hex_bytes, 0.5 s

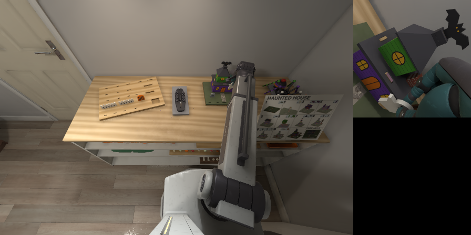R 389 633 689, 33 94 2, -11 2 99, 0, tips 21 37 123, 21 54 120, 5 29 74, -8 26 70, -18 29 63. Base. Head 0 57. Camera 800, 0 84 54, 100 0 0

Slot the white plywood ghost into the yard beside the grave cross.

36E7C1A92832808849FFF800800800800800800800800800800800800800800800800800800800800
